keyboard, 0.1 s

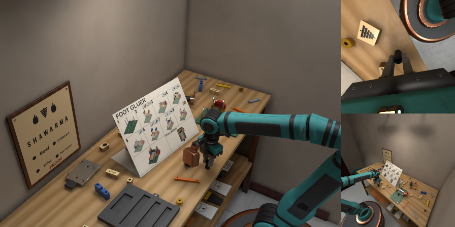R 185 1074 1137, 0 100 1, 63 1 -78, 21. Base. Camera 1110, 1 58 81, 100 -2 0

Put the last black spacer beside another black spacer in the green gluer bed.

> r6 w1 x11
